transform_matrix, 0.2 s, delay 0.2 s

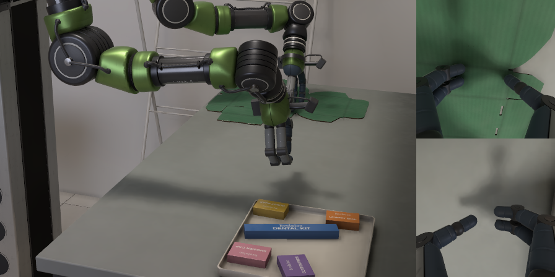R 575 -153 55, 22 11 -97, -6 -99 -12, 24, tips 0 -21 129, 12 20 131, -12 20 131. L 539 355 13, 8 1 -100, -8 -100 -1, 61, tips 0 38 138, 12 -39 140, -12 -41 140. Base. Camera 701 -1410 558, -21 91 -35, 97 23 2
right matrix: 0.974 -0.057 0.218 0.575 -0.082 -0.991 0.106 -0.153 0.210 -0.121 -0.970 0.055; gripper: 0.024; thumb: 0.000 -0.021 0.129; index: 0.012 0.020 0.131; middle: -0.012 0.020 0.131
left matrix: 0.993 -0.080 0.083 0.539 -0.081 -0.997 0.006 0.355 0.083 -0.013 -0.996 0.013; gripper: 0.061; thumb: 0.000 0.038 0.138; index: 0.012 -0.039 0.140; middle: -0.012 -0.041 0.140
base: 0.000 0.000 0.000

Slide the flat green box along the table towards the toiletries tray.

right matrix: 0.974 -0.057 0.217 0.575 -0.082 -0.991 0.106 -0.153 0.209 -0.121 -0.970 0.054
left matrix: 0.993 -0.079 0.083 0.535 -0.079 -0.997 -0.004 0.256 0.084 -0.002 -0.997 0.006; gripper: 0.064; thumb: 0.000 0.045 0.139; middle: -0.012 -0.034 0.140
